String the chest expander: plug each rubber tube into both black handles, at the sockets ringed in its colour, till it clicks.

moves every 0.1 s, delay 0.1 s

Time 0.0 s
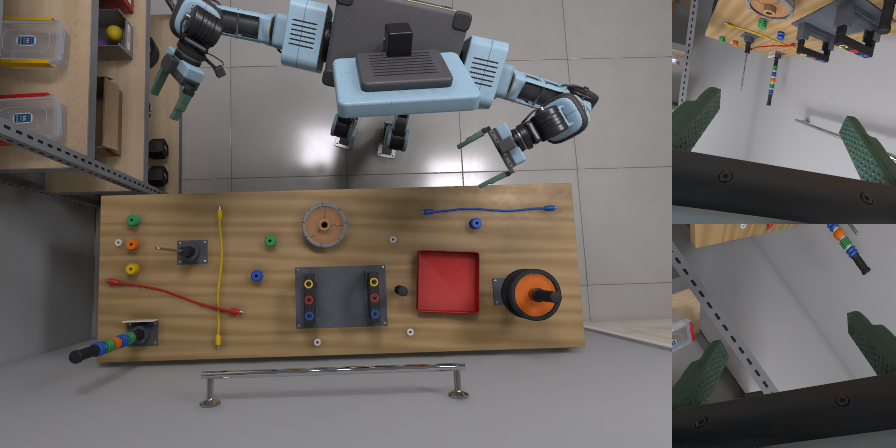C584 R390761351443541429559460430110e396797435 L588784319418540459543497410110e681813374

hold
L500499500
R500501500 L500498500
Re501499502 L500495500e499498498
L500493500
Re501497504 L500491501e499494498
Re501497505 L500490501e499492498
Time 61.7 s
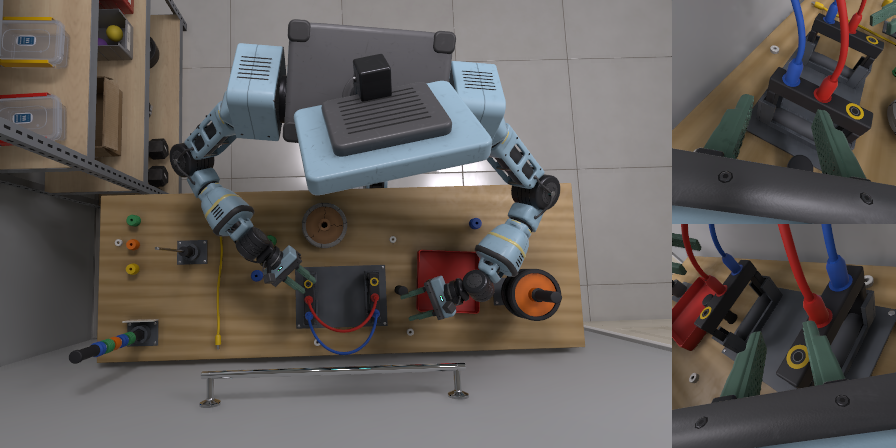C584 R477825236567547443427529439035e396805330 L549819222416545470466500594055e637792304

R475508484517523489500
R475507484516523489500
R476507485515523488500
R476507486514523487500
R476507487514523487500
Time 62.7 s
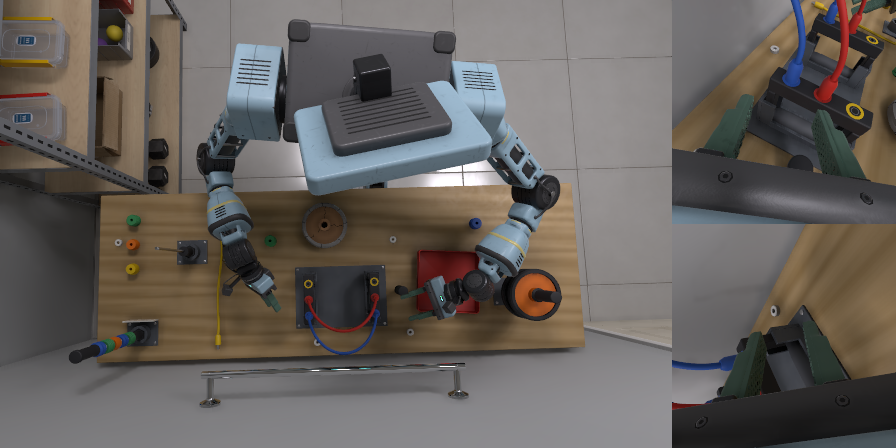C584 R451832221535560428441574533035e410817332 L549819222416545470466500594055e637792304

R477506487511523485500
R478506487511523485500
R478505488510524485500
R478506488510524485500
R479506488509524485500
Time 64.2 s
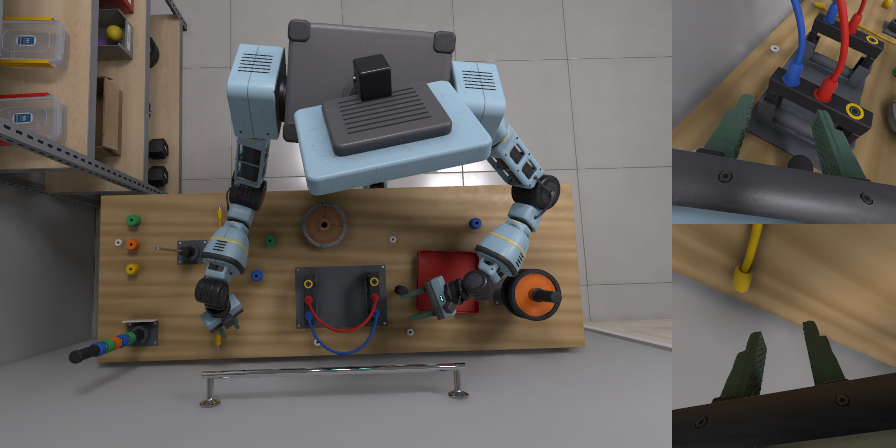C584 R414843202503583444582530548035e435813303 L549819222416545470466500594055e637792304

R480506490508525487500
R481506490508524488500
R482505491507522489500
R486503493506517491500
R491502496504511494500
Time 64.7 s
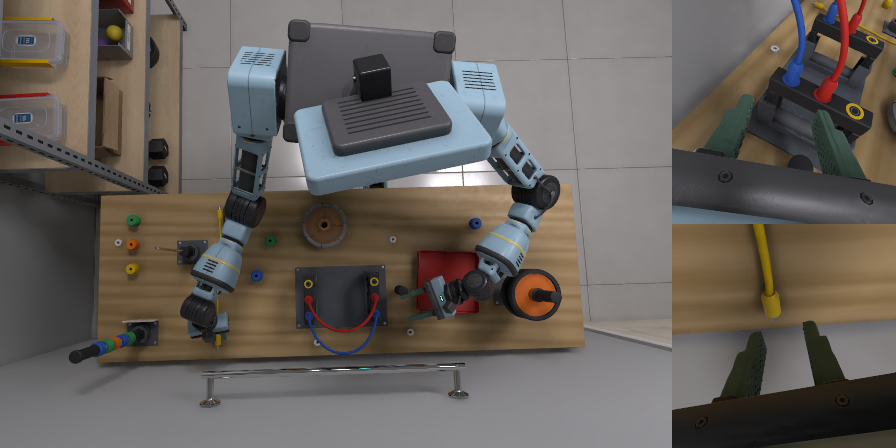C584 R405846197501589454599505513035e434803293 L549819222416545470466500594055e637792304

R495500498
R498501500500502500500
hold
hold
R501508500501499500500
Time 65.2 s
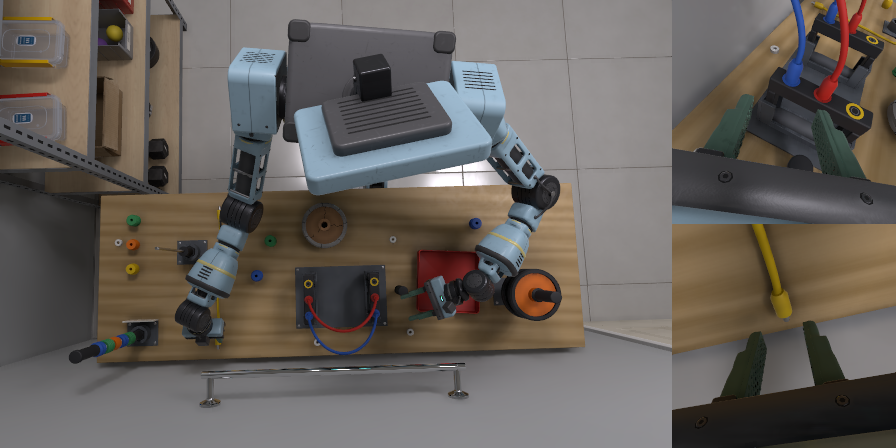C584 R403847196501590457600500502035e433800290 L549819222416545470466500594055e637792304

R501516500
R500522499500499500500
R500524497
R500521496500499500500
R500515496
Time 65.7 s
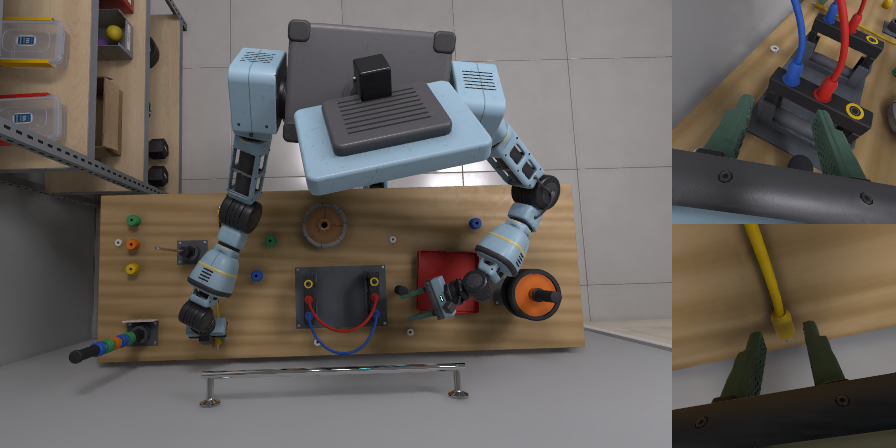C584 R403857195502591458600500504035e432797288 L549819222416545470466500594055e637792304

R500509498
R500505499
hold
hold
hold
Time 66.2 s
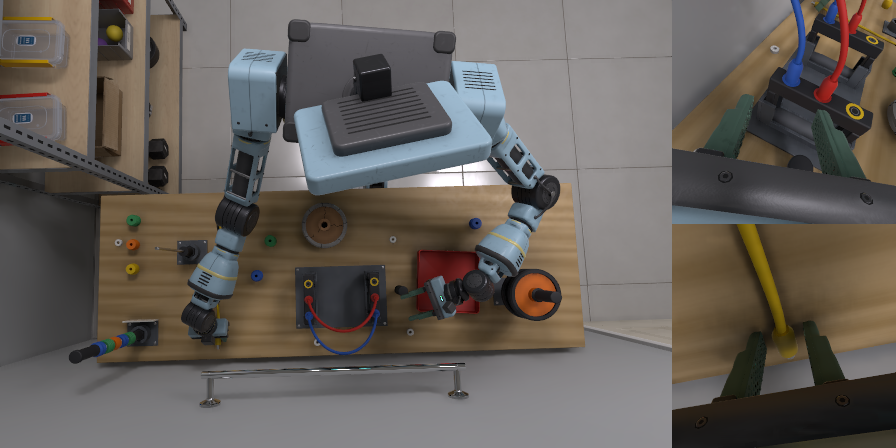C584 R403860195502591458600500504035e431796287 L549819222416545470466500594055e637792304

R501500500500500500465
hold
hold
hold
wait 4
R500496501499499501500 L499499501
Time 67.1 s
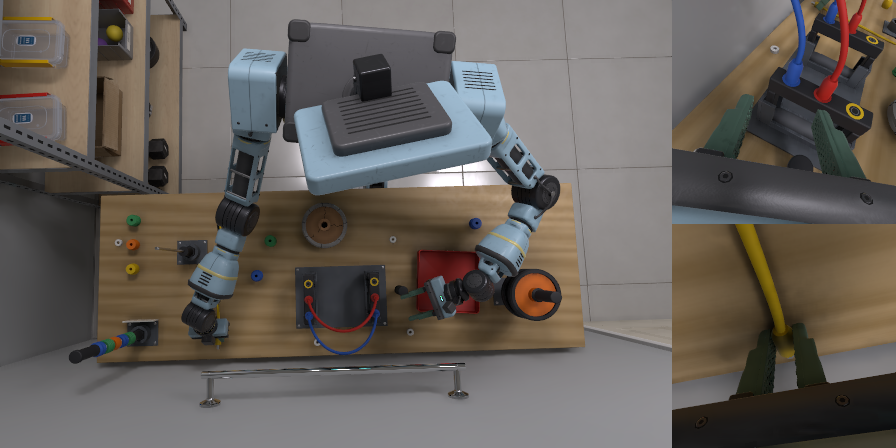C584 R403860194502591458600500504017e431796287 L549819222416545470466500594055e637792304

R500490502498498501500 L498497502500500500503
R502483504496496502500 L498495503500501501500
R503476505494493503500e503519516 L497493503
R504470507492489505500e502522520 L496492505500501501500
R505463508490486507500e501521520 L495490506500502501505
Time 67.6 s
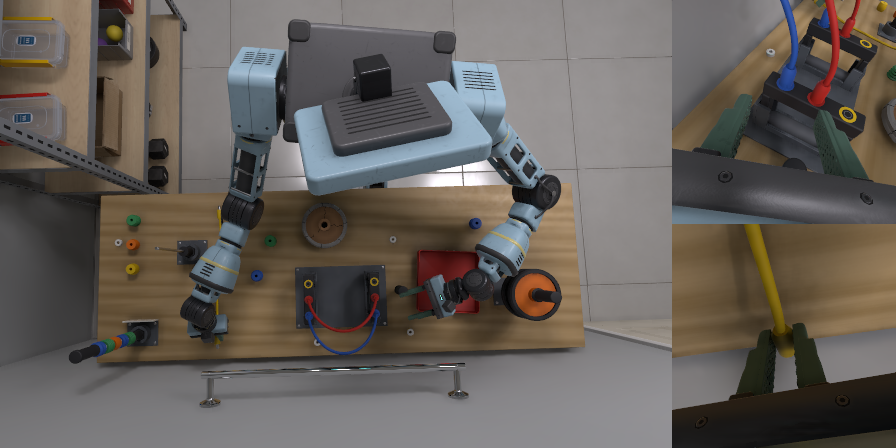C584 R404850196502587450599506515017e433805294 L548816224415544471467500594058e638791304

R508460509488483508500 L494489507501502502500
R509456509486481510500 L494488507500502502500
R510457510485480512500 L494488508500502501500
R510458509485479513500 L494487508500502501505
R510460509485479513500 L494487507500503501500
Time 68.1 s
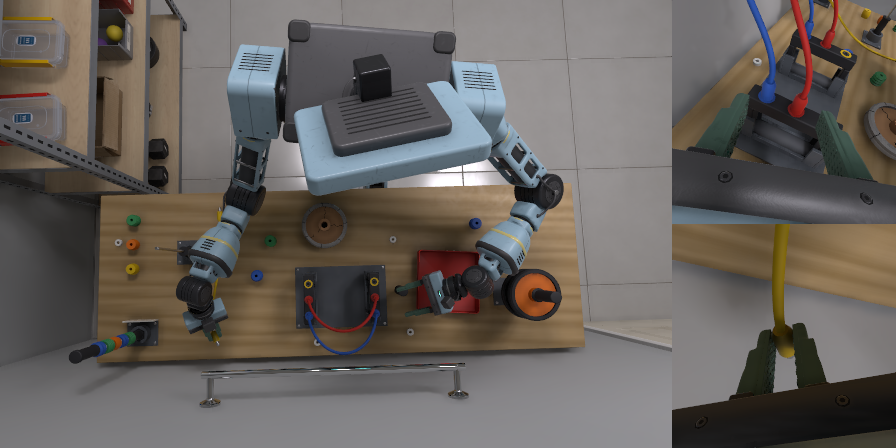C584 R409827201507573432584532543017e432814305 L545810228413542474471498596068e639790304

R510461509485479514500 L493487507501503502503
R510463509485479515500e483504515 L493487507
R510463509485480516500e480501514 L494487508500502501503
R510464510486480516500 L494488508500502501500
R510464509486480516500 L493488508500502501503
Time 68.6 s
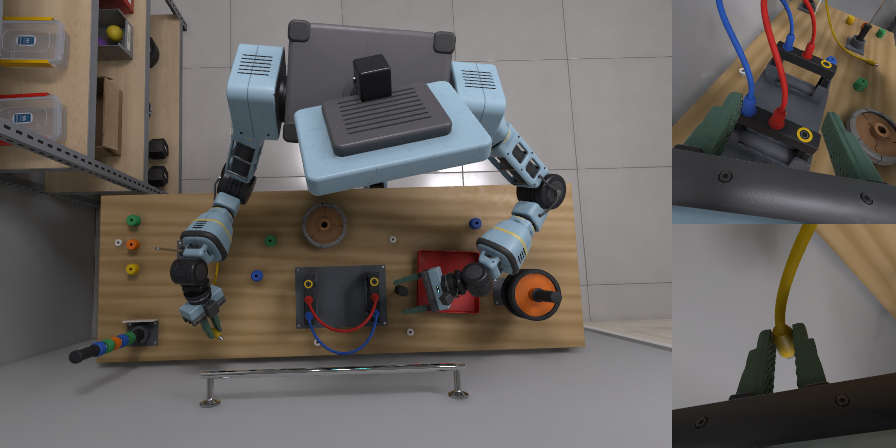C584 R414809206517557420554563556017e426816312 L542804231411541478475497597074e639789303

R510466510487480517500 L493488508500502501500
R509467510487480518500 L494487508500502501503
R509467511487481518500 L494487507500502501500
R509468511487481518500 L494487507500502501503
R509469510487481518500 L493487507500502501500
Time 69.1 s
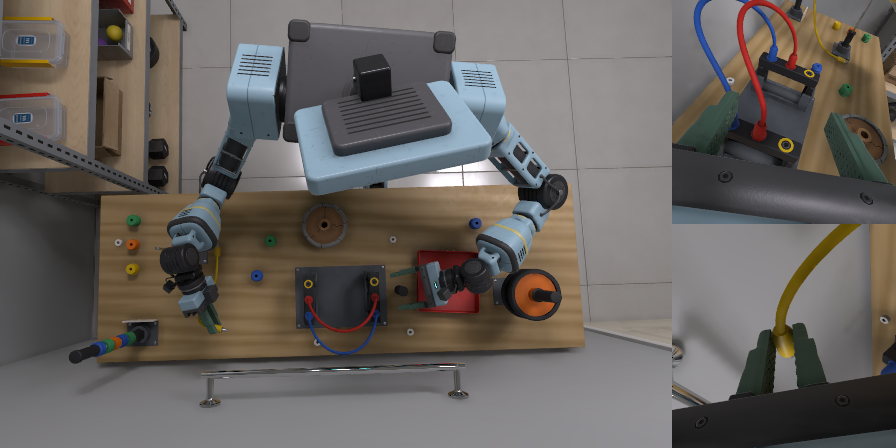C584 R419790211531545416509586550017e415813316 L538797236410539481478497597083e640787302

R509469510487481519500 L494488508500502500503
R509469511487481519500 L494488508500502500500
R509471511488482519500 L494488507500501500503
R509472512488482519500 L493488508499502500500
R510473513488482519500 L494488508
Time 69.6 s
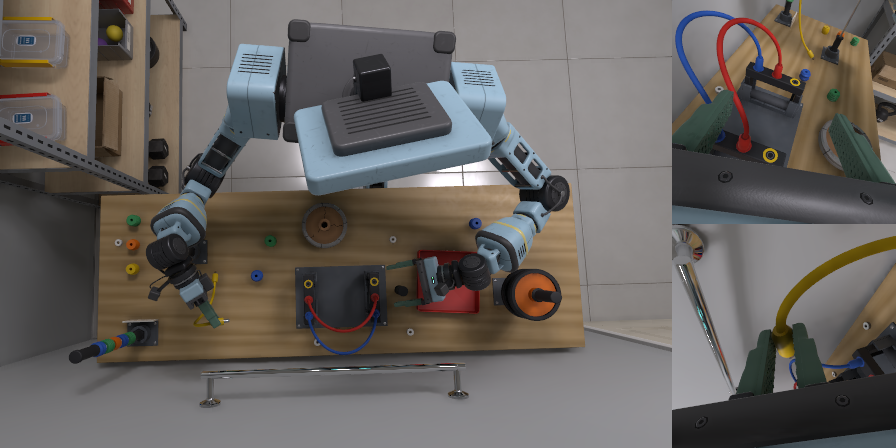C584 R424774217545540420463590524017e405806316 L535791240409539484481497598089e640786301

R511475514488481520500 L494487508500501501500
R513477515488481520500 L494487507500501501505
R514480517488481519500 L494488507500502500500e500494495
R515481519488481519500 L494488507500502500503
R516483520488481520500 L494487507499501500500
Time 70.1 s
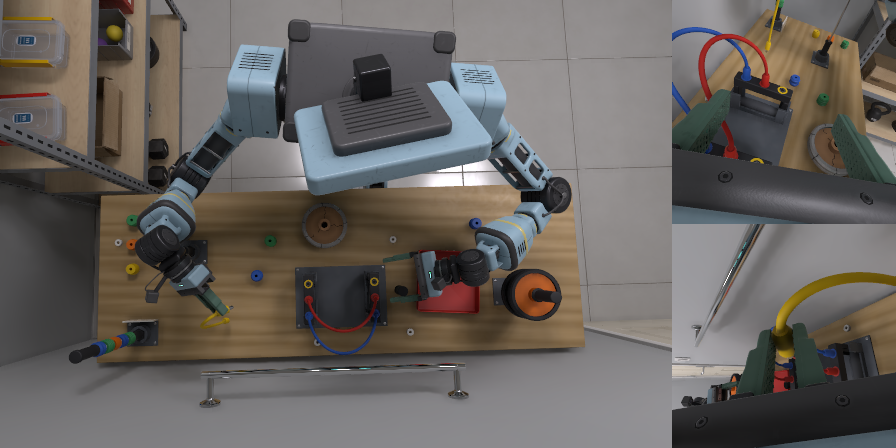C584 R432760226558542430429569482017e396795314 L531783244409538486484497599097e640783298

R517485521489481520500 L493487508499501500503
R517485522489481519500 L494487508
R516486522489481519500 L494488508500501500503
R517486523490480519500e496483489 L494488507
R519485524490480519500 L493488507499501500503
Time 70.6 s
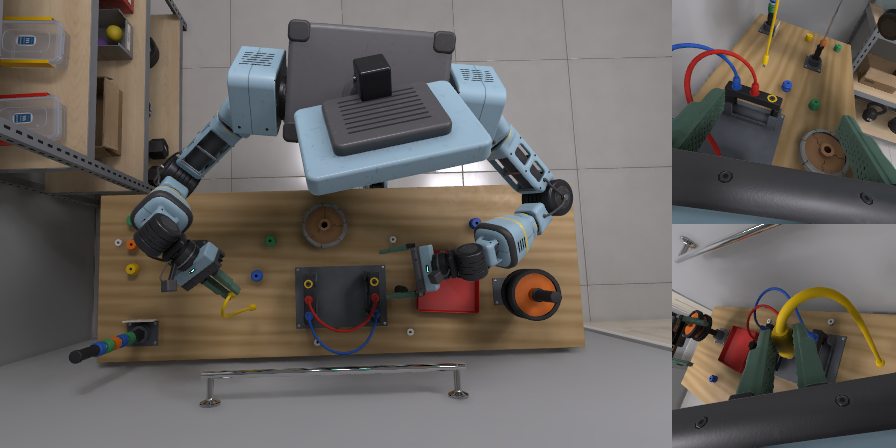C584 R440753236564551442423537448017e392788311 L528777248409538487485498599103e639781297

R520483526491481518500 L494488507
R520482527492483516500 L494488507500501500500
R520482527493485513500 L494488507
R520483525495488510500e493474493 L495490506499501499504
R518485522497492507500e492475496 L496492505
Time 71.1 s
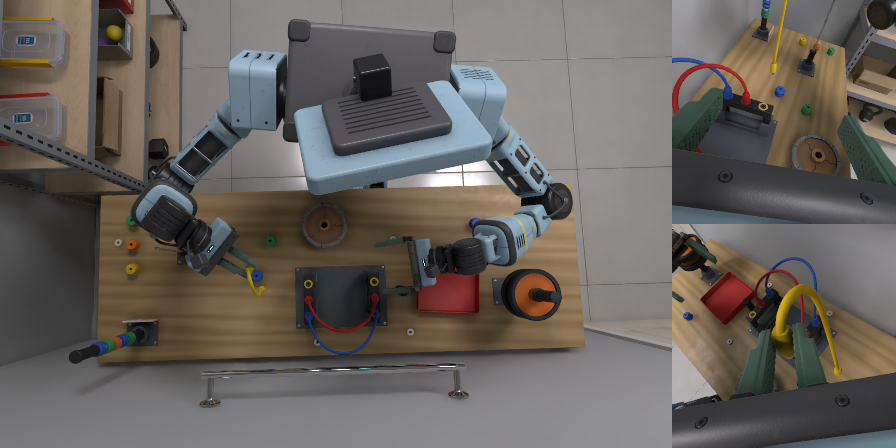C584 R452742251564562455439504421018e389774304 L525770252409539488487499599110e638779293

R514487519498495505500 L497493505
R511490514499497502500 L498495503
R508493509e497490499 L499497501
R503497504e497494502 L499499500
Re498498502
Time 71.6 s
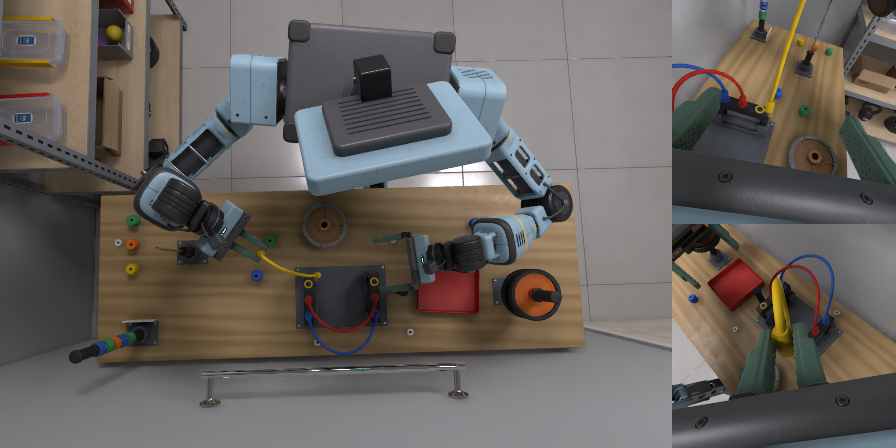C584 R457738258563565457443500418018e388768302 L524768253409539488487500599110e637778292

R500499500
hold
hold
hold
hold
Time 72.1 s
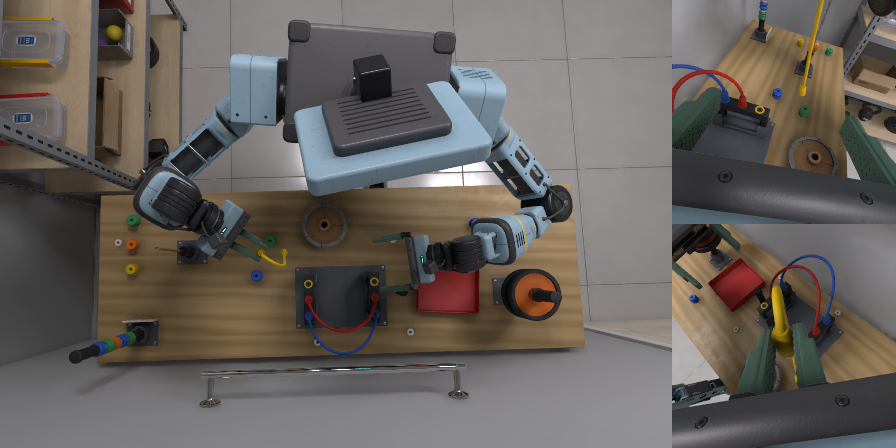C584 R457738258563564457443500418018e388767302 L524768253409539488487500599110e637778292

hold
hold
hold
hold
hold
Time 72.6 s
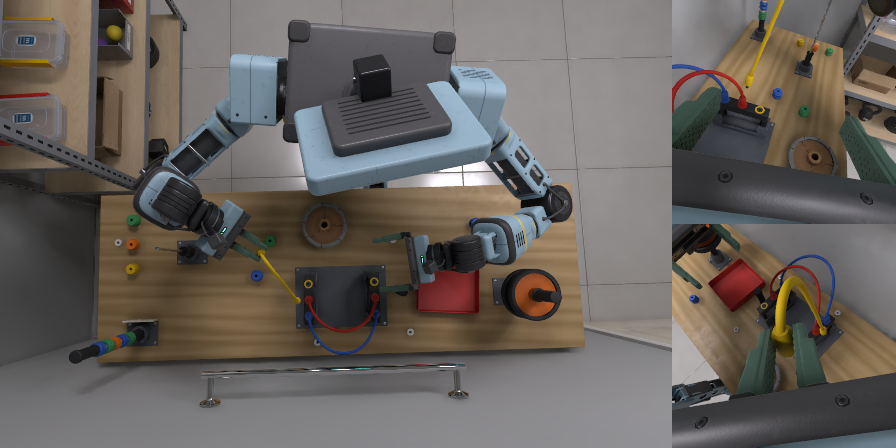C584 R457738258563564457443500418018e388767302 L524768253409539488487500599110e637778292

R504500500500499500500
R509500500500498500500
R514500500500497500500
R520500500500496499500
R526500499500495499500
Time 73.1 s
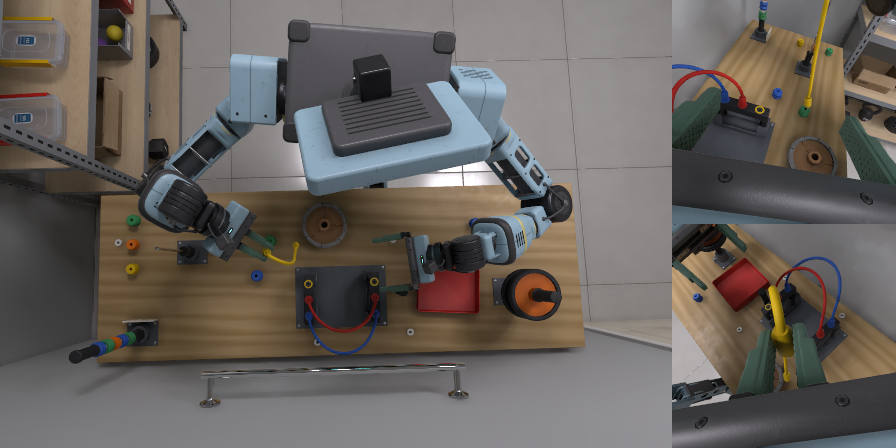C584 R462738258565564459446501416018e389767300 L524768253409539488487500599110e637778292

R530499499500493500500
R535499499499492500500
R539499499499492500500
R537500499500492500500
R533499499500493500500
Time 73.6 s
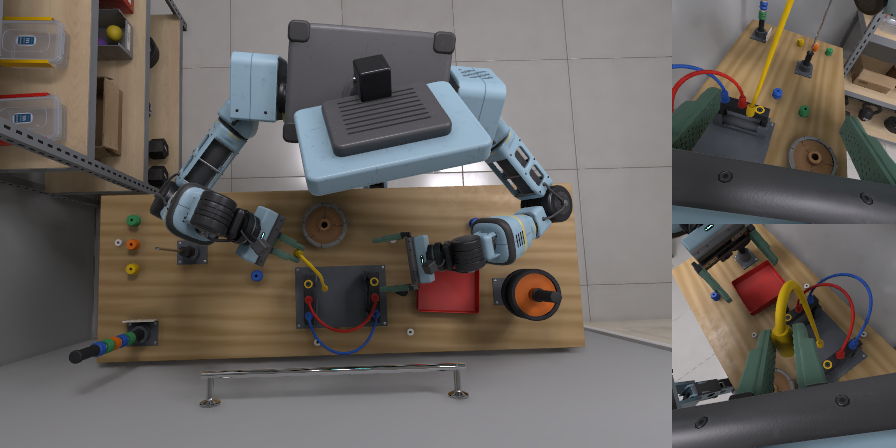C584 R482738257570564469459500409018e402765287 L524768253409539488487500599110e637778292

R527499499499494500500
R521500499499495500500
R515500499
R510500500500498500500
hold
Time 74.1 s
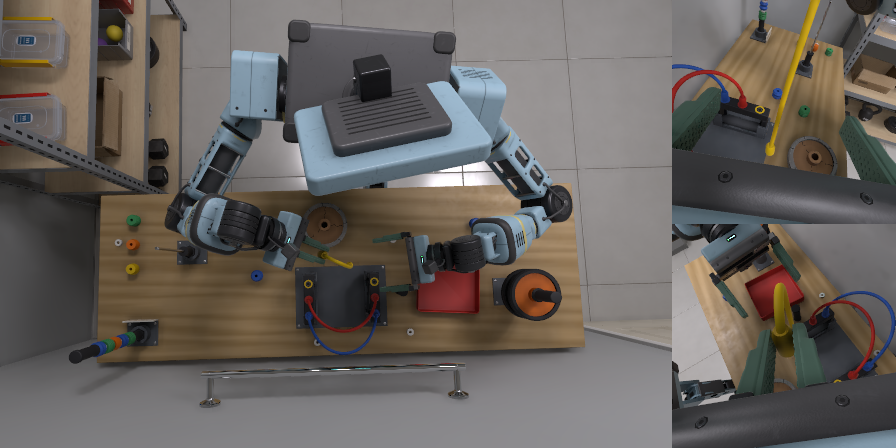C584 R493738257572564474466499406017e409764282 L524768253409539488487500599110e637778292

hold
R500499500
hold
hold
hold
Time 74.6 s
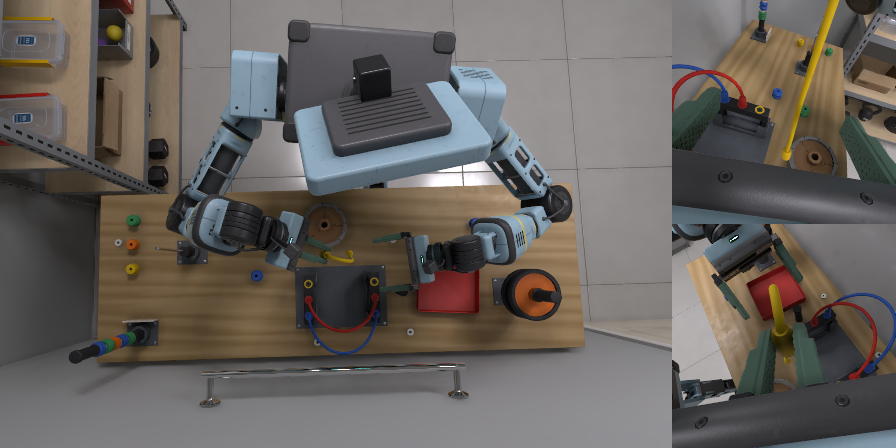C584 R493737257572564474467499406017e410764282 L524768253409539488487500599110e637778292

hold
hold
hold
hold
hold
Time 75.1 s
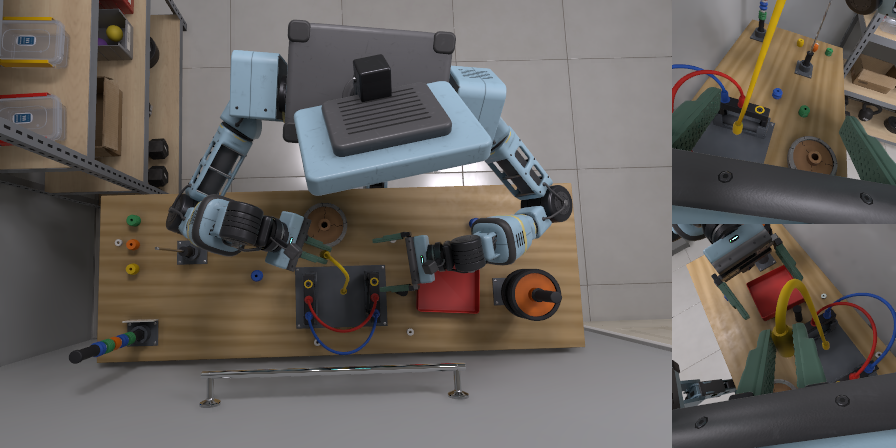C584 R493737257572564474467499406017e410764282 L524768253409539488487500599110e637778292

hold
hold
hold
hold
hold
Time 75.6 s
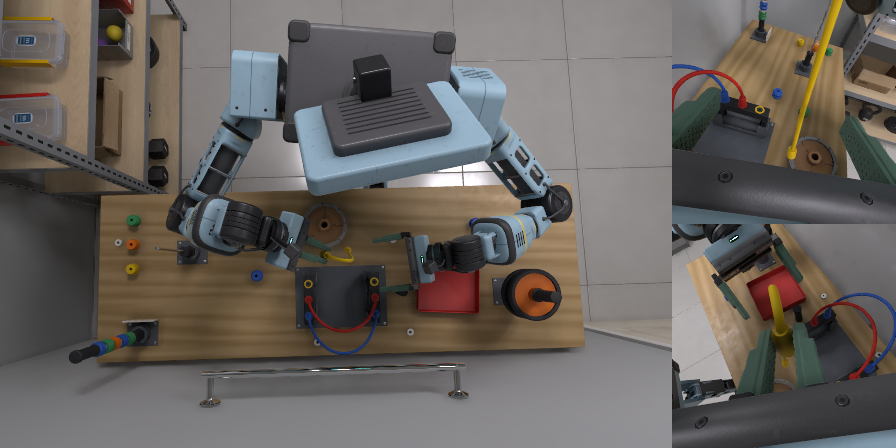C584 R493737257572564474467499406017e410764282 L524768253409539488487500599110e637778292

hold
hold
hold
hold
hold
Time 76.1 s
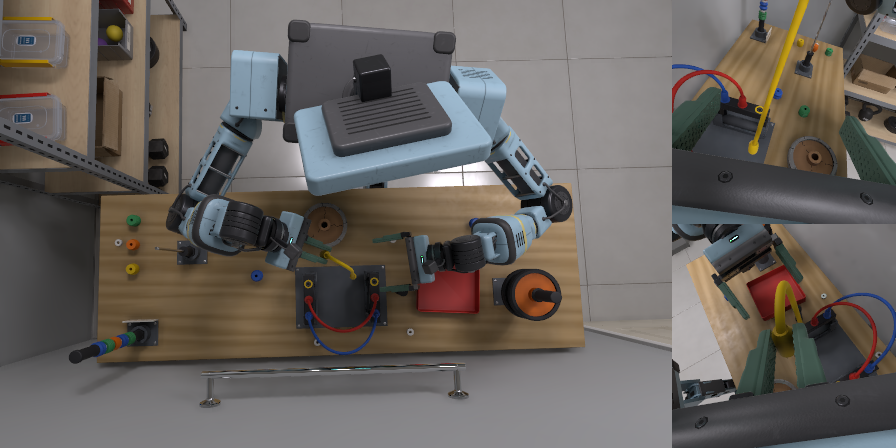C584 R493737257572564474467499406017e410764282 L524768253409539488487500599110e637778292

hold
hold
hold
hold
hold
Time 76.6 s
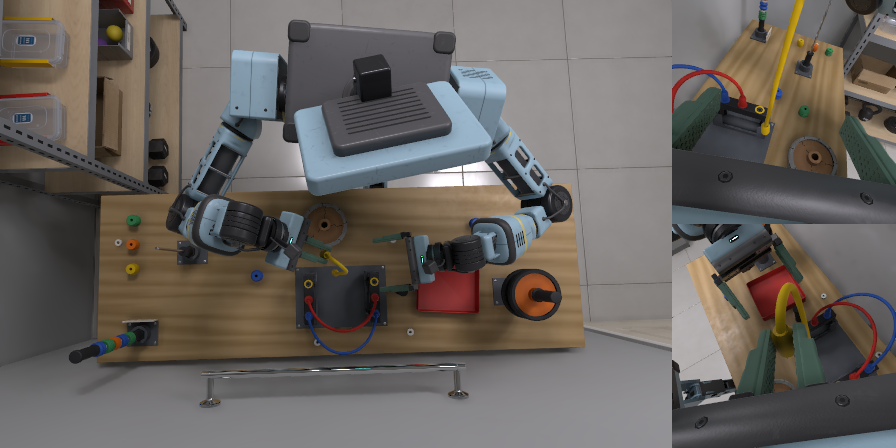C584 R493737257572564474467499406017e410764282 L524768253409539488487500599110e637778292

L492500499
L483500497
L469500494
L458500492500500500497
L453500492
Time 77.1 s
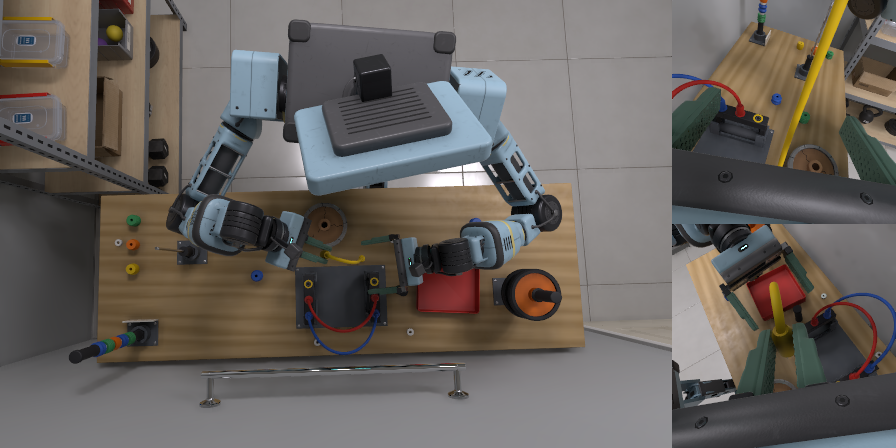C584 R493737257572564474467499406017e410764282 L514768252409539488487500599109e631780286

L454502495499500500478
L464506501
L475510508500500501460
L487514515e494508502
L495519519500500500467
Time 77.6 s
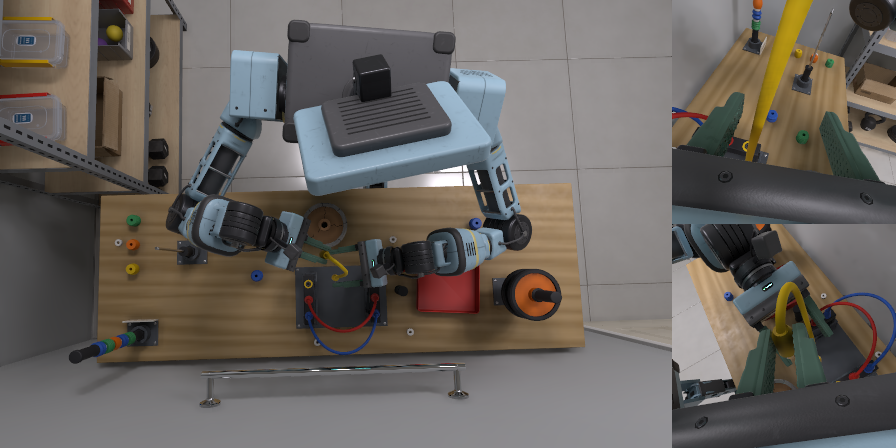C584 R493737257572564474467499406017e410764282 L495771252408539489488500599063e613784275

L500523517
L502527512500500500495
L504531506
R500500500 L506534503
L507535501
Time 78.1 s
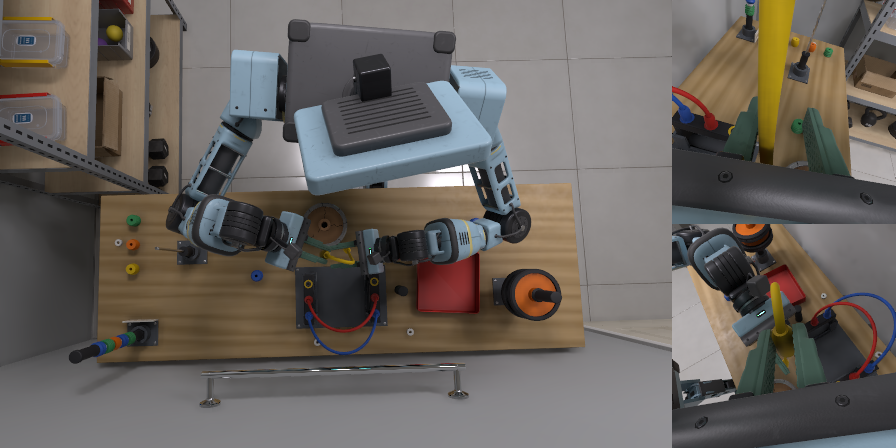C584 R493737257572564474467499406017e410764282 L495785259408538489488500599037e616791281

L507535500
L506533499
L506531498
L505529498
L505526497
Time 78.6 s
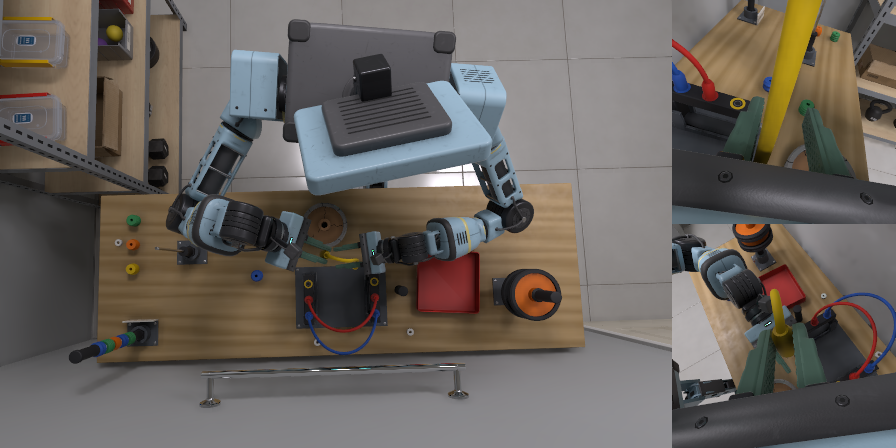C584 R493737257572564474467499406017e410764282 L499805258408538489488500599037e621797291

L503519498
L502513499
L501506499
hold
hold
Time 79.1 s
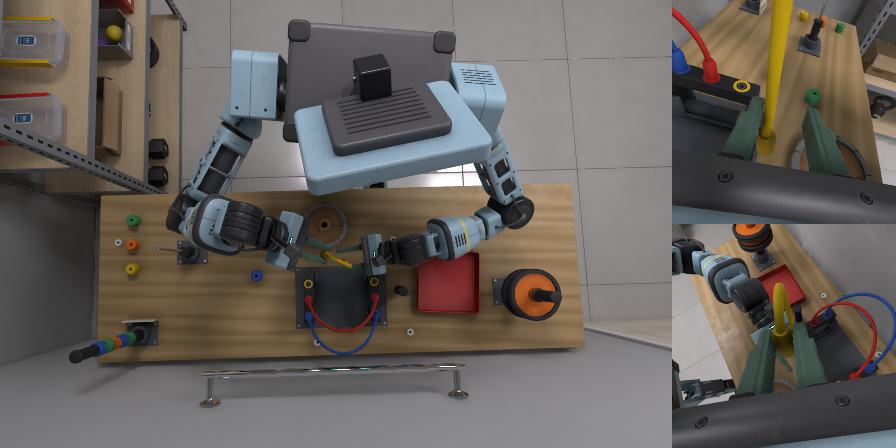C584 R493737257572564474467499406017e410764282 L500811257408538489488500599037e622798292

hold
hold
hold
L499499501
hold
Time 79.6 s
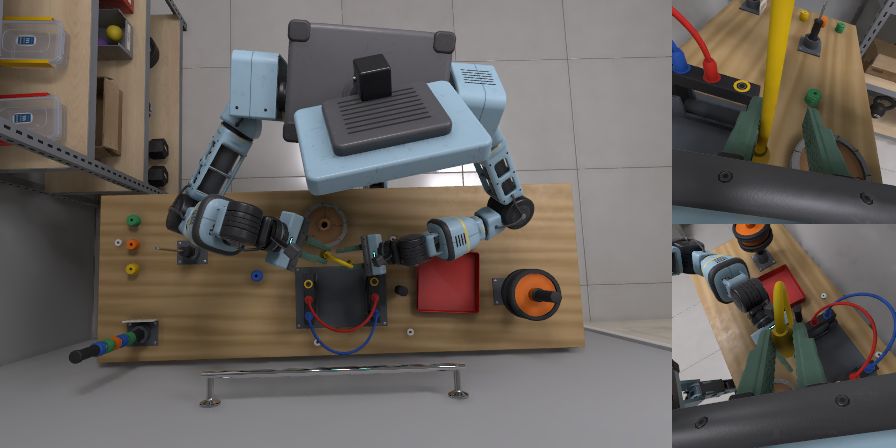C584 R493737257572564474467499406017e410764282 L500811257408538489488500599037e622798292

hold
hold
hold
hold
hold
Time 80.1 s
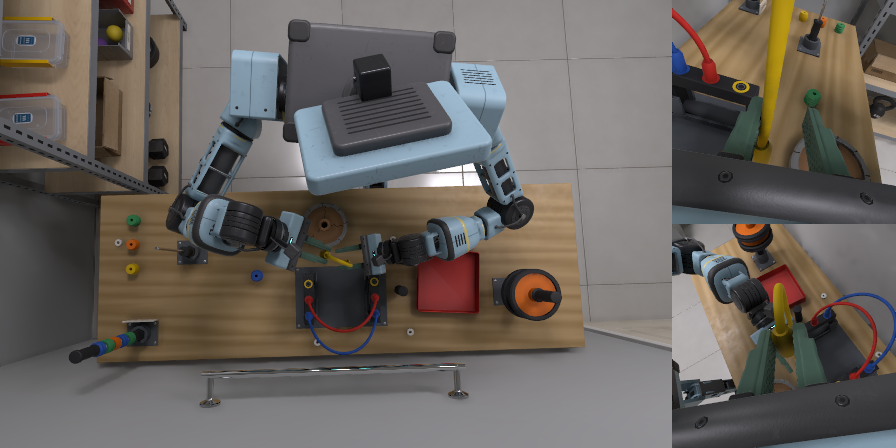C584 R493737257572564474467499406017e410764282 L500810258408538489488500599037e621798292

hold
hold
hold
hold
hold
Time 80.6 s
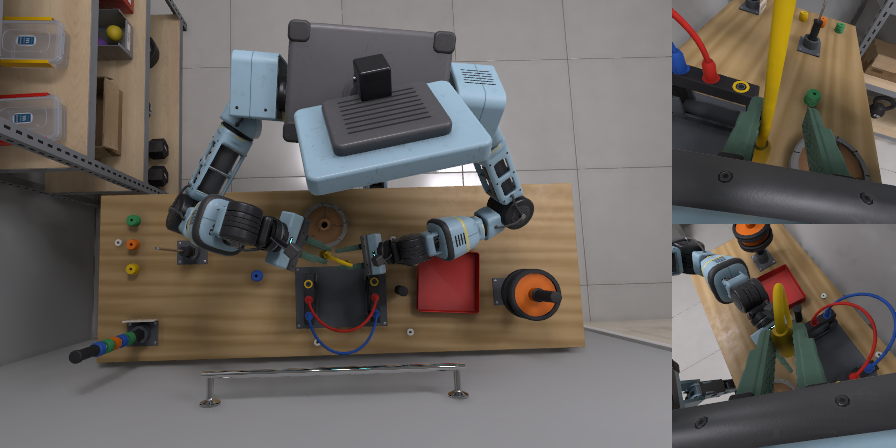C584 R493737257572564474467499406017e410764282 L500810258408538489488500599037e622798292

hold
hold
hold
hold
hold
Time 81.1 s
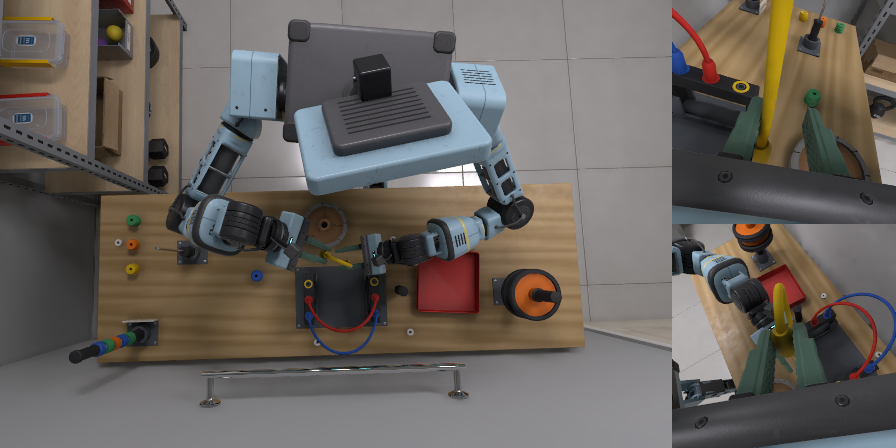C584 R493737257572564474467499406017e410764282 L500810258408538489488500599037e622798292

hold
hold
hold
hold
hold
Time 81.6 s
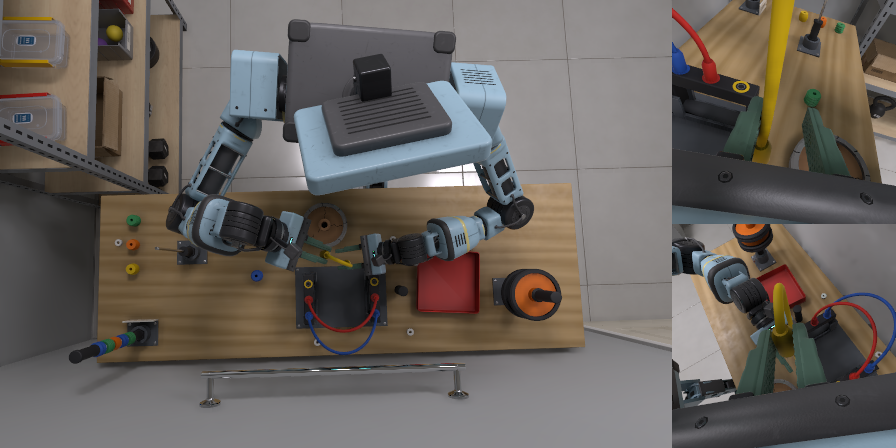C584 R493737257572564474467499406017e410764282 L500810258408538489488500599037e622798292

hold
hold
L502504499
L503509499500500499497
L504513499
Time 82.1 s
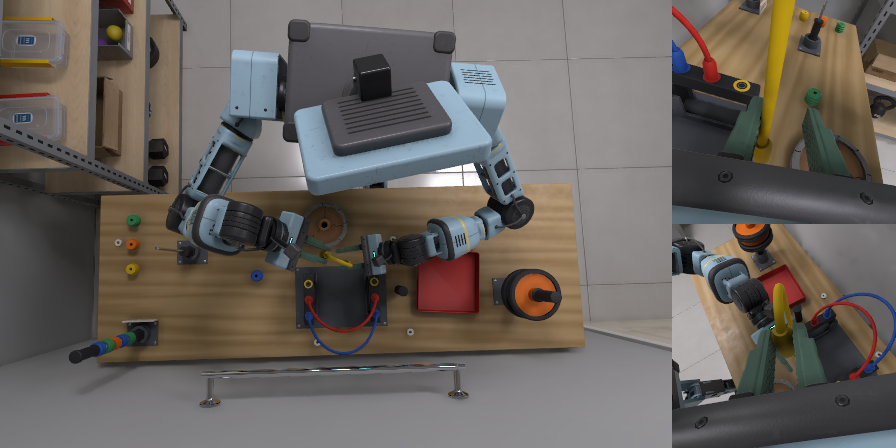C584 R493737257572564474467499406017e410764282 L500812257408539488488500599037e622798293

L504513499500500500500
L504512498
L503510498
L502506499
L501502500500500500466
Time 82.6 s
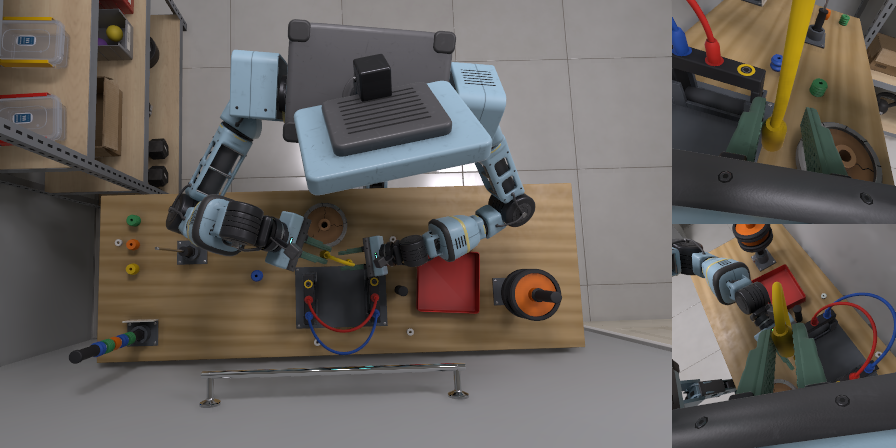C584 R493737257572564474467499406017e410764282 L502818257409539489488500599034e623799294

hold
L500500500
hold
R500502500500500499500
R499508499500499498500 L502499498500499500500
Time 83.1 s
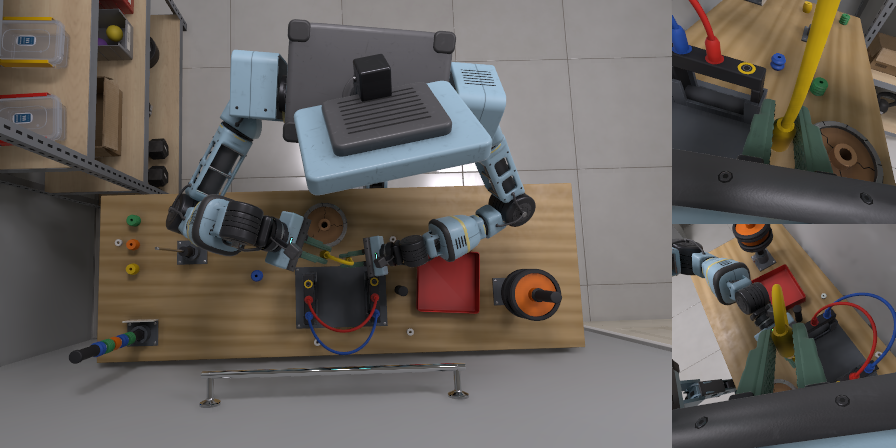C584 R493738257572564474467499406017e410764282 L502818257409539489488500599018e623799295

R498517497500499496500 L505498496500498500500
R495531493500498494500 L509496493499497500500
R493543490501497492500e492548526 L513495490499495501500
R492550489500497491500 L514495489500494501500
R491553489500499491500 L515495488500494500500
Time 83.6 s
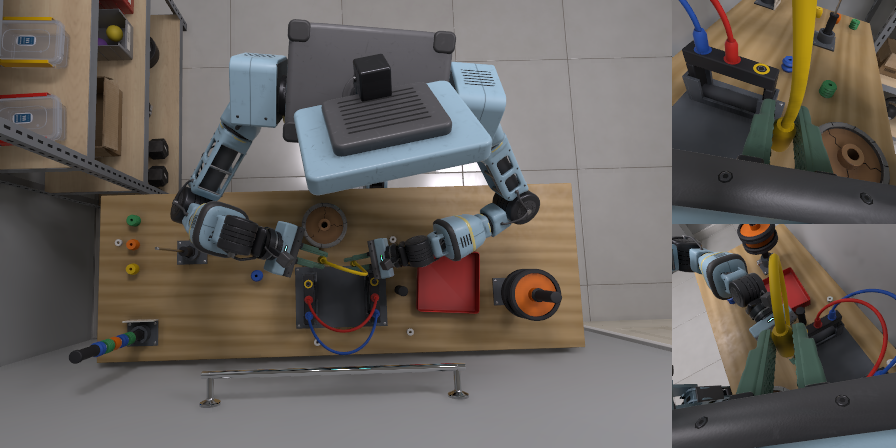C584 R491753254579557478471503404017e406779289 L507816253409538483482501598018e626798296

R491554488499500492500 L516494488500494500500
R491554487499501493500 L517494488500494500500
R490553487498503494500 L516494488500493500500
R490554487498504495500 L516494488500493500500
R490555486497504496500 L516495488500493500500
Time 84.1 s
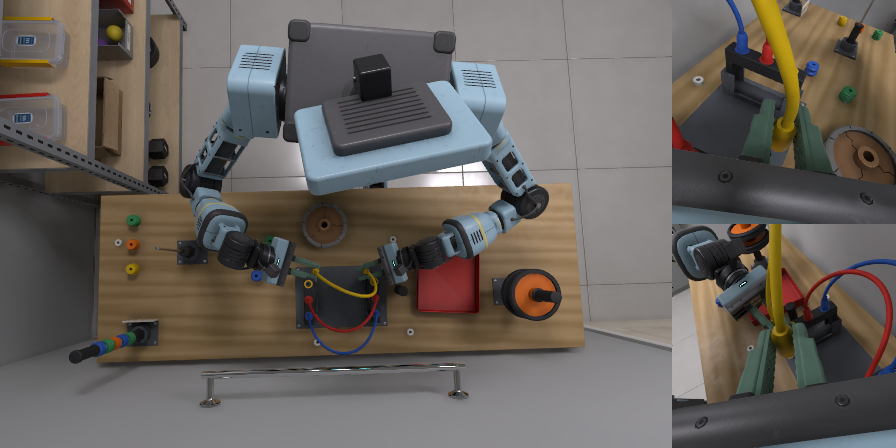C584 R485786247586544474469505405017e403804315 L516813246412538471469501595018e632795300

R490554485497505498500 L516496487500492499500
R490553485498505500500 L515499487500492499500
R490550485498505500500 L513504489500493499500
R491543487498504501500 L509511492501495499500
R494535490498503501500 L506515494501496499500
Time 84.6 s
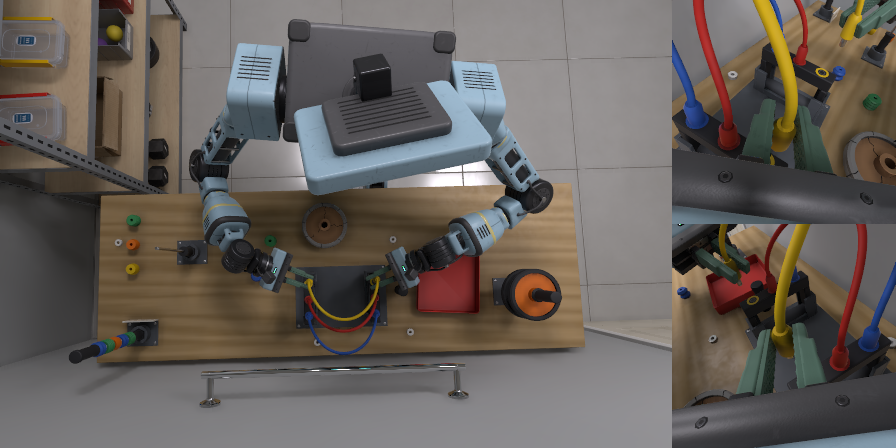C584 R480811240584541466462501408017e406811325 L523813240417540461458501591018e634795303

R497523495499502501500 L503514497500498500500
R499513499 L501510499
L500505500
R500501500
hold
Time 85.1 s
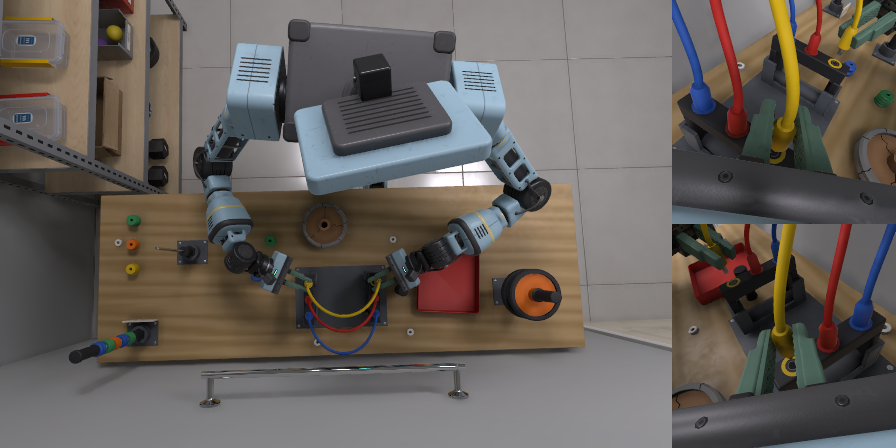C584 R479820238583542463460500408017e408814329 L524818239418540459455501589018e633797305

hold
hold
hold
hold
hold
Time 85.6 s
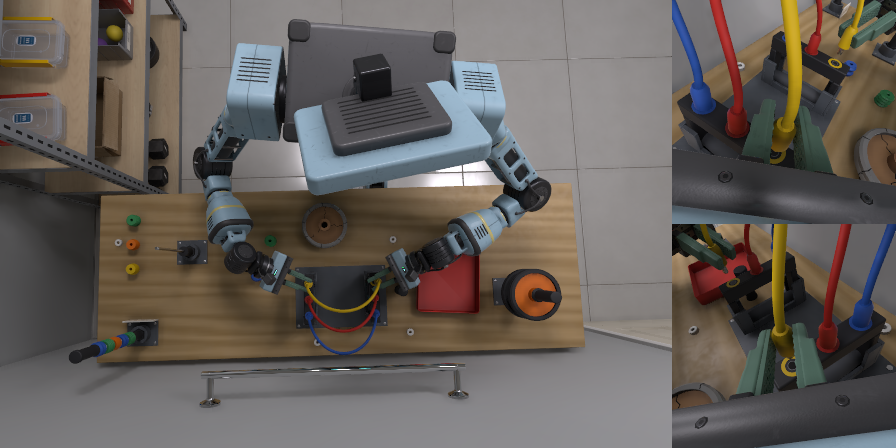C584 R479820238583542463460500408017e408814328 L524818239418540459455501589018e633797305

hold
hold
hold
hold
R500501500 L499502500500500499500
R500503500 L498503500
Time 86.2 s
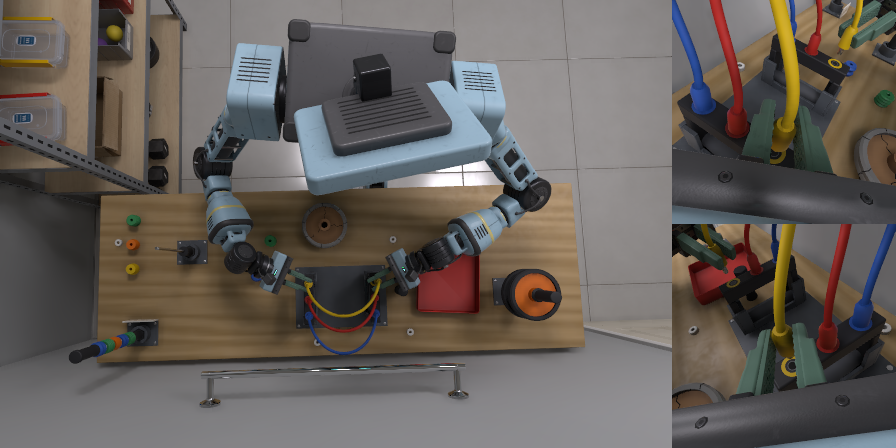C584 R479820238583542463460500408017e408814328 L524818239418540459455501589018e633797304

R500505500 L497505499500500498500
R500506501501500501500 L497506499500500498500
R500506501 L498507499500500498500
R499507500 L498508499
R500508500 L499509500
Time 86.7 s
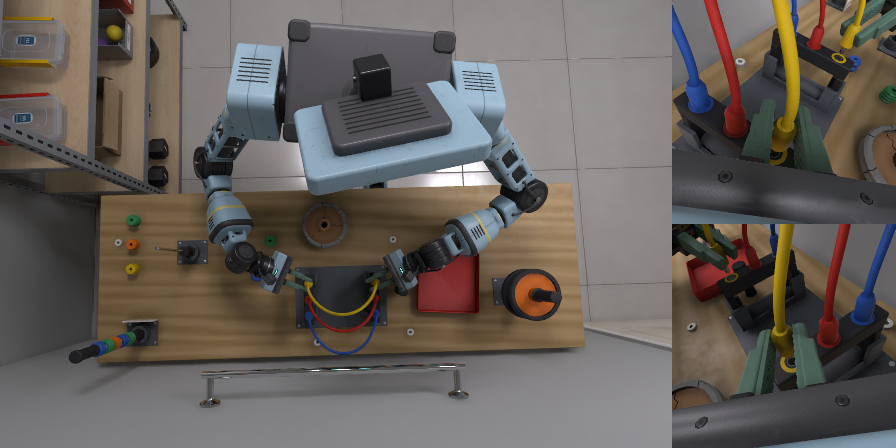C584 R479823238583543464460500408017e408814329 L523821238419542459455502589018e632799304

R500509500 L500509500
R500510500 L500509500
R500510500 L500510500
R500513500 L500513500501500499500
R500516500 L500516500
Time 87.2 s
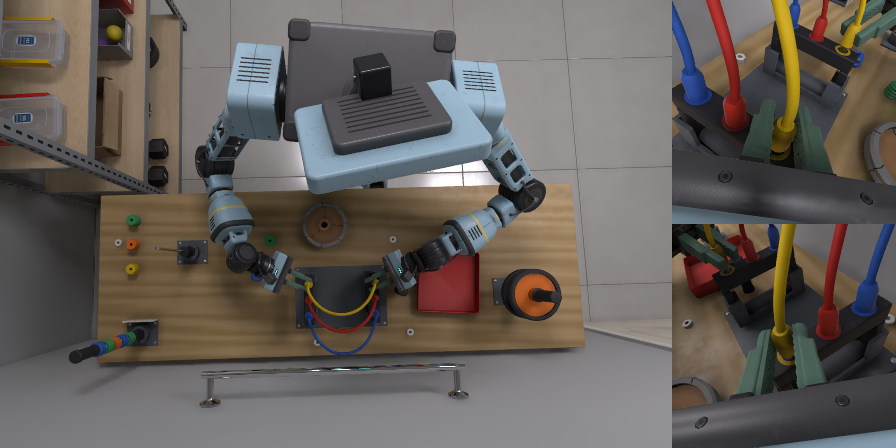C584 R478826238583542463460500408017e409815330 L523825238419542459455503589018e631800304

R500517500 L500518500
R500521500 L500521500
R501523499 L500523500
R501524499 L500521500
L501521500
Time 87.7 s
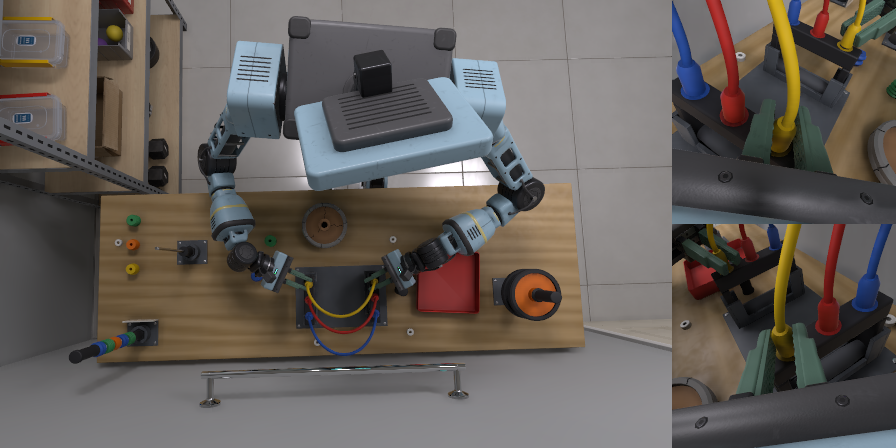C584 R479828238584539463460499409018e410816331 L522827238419540458455503589018e630800305

hold
R500516500 L501516500
R500510500 L501510500
R500503500 L501503500
R499497500 L501497500
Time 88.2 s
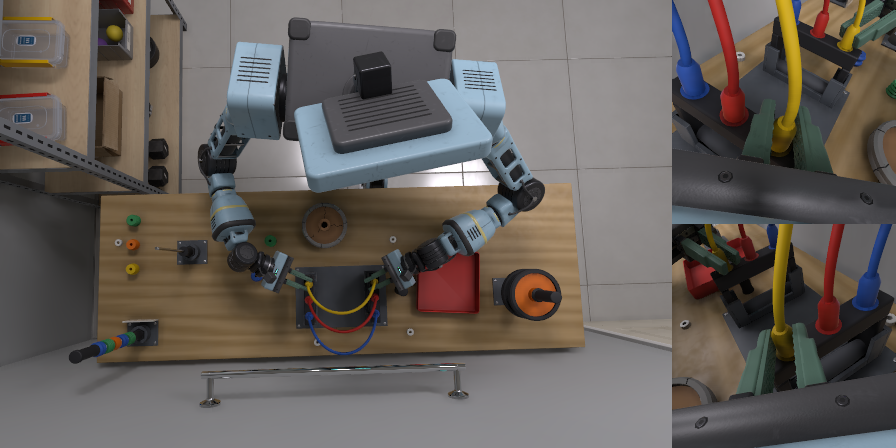C584 R479829238584540463460500408017e410816331 L522827238419541459455502590018e631800305

R499495500 L501495500
hold
hold
hold
hold
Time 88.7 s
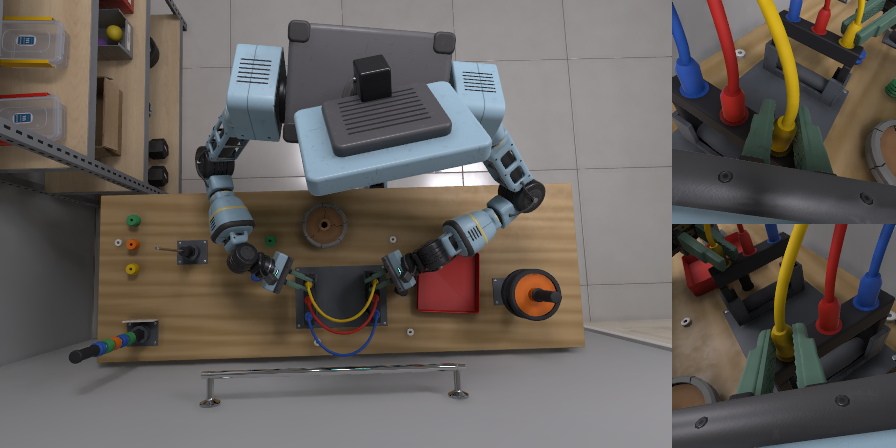C584 R479827238583543464460500408017e409815330 L523826238420543459455502590018e631800304

hold
hold
hold
hold
hold
